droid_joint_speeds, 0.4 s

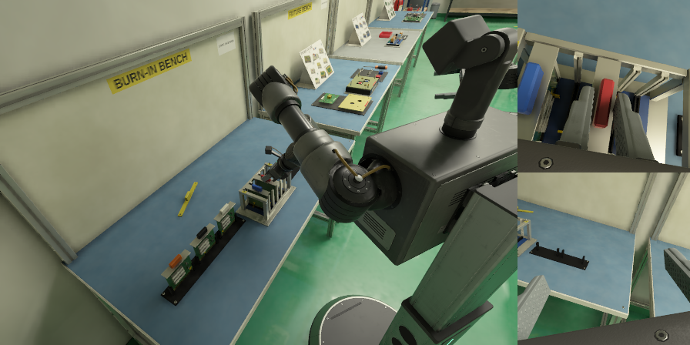R joints -16 65 61 120 -64 28 -125, 426 -455 409, 71 67 -21, 69 -59 42, 110. L joints 110 3 -142 122 -73 -29 62, 532 252 138, 55 38 -74, 57 -82 0, 20. Torso joints 799. Base. Camera -250 579 842, 73 -28 -63, -40 -91 -6

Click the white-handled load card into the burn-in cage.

[0.00, -0.01, 0.02, 0.01, -0.01, 0.00, 0.00, 0.00, 0.21, 0.09, 0.08, 0.16, -0.02, 0.09, -0.07, 0.79, 0.000, 0.000, 0.000, 0.000]
